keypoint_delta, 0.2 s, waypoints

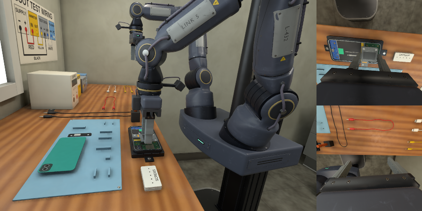R -122 15 942, 0 100 0, -32 0 95, 110. L -18 216 453, 0 100 0, 22 0 -98, 48. Camera 1085, 2 27 96, 100 -7 0

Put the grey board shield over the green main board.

R500500500500500500500500500 L507504493500499504502499495
